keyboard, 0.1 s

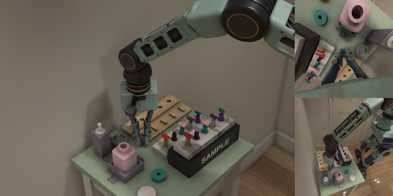R -52 958 1004, 1 100 0, -100 1 -3, 10. Base. Camera 990, -2 63 78, 100 4 0

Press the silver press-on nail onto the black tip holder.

> s1 e4
